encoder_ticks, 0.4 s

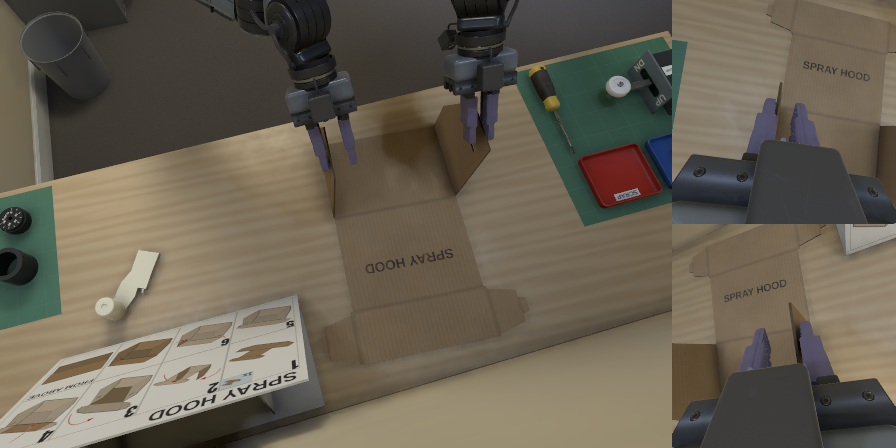R joints 7 19 -40 107 12 -66 41, 517 -94 173, 65 8 -76, -7 -98 -16, 34. L joints 9 22 -36 106 2 -67 37, 536 133 177, 64 -4 -76, -6 -100 0, 19. Torso joints 786. Base. Camera 841 -182 819, -32 8 -94, 27 96 -1
2127,2269,1591,3265,2188,1299,2512,34,2147,2303,1639,3257,2071,1286,2467,19,786,0,0,2048

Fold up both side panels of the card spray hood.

2121,2268,1598,3268,2180,1305,2513,34,2142,2300,1643,3256,2065,1286,2467,0,786,0,0,2048
